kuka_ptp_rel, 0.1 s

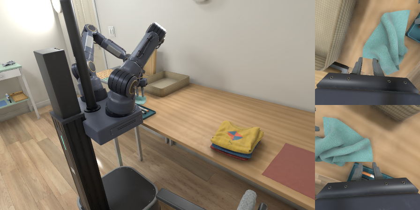R joints -21 64 26 99 -56 50 54, 371 86 851, 0 0 -100, 50 -87 0, 29. L joints 36 45 36 111 -66 49 -26, 428 251 849, 0 -1 -100, -94 -34 0, 29. Torso joints 549. Base. Camera -445 -1000 1423, 60 67 -44, 72 -69 -8

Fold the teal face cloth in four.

R: PTP_REL {A1 -0.13, A2 0.56, A3 -0.41, A4 -0.09, A5 -0.36, A6 -0.52, A7 0.27}
L: PTP_REL {A1 -0.07, A2 0.45, A3 -0.44, A4 -0.02, A5 -0.54, A6 -0.42, A7 0.30}
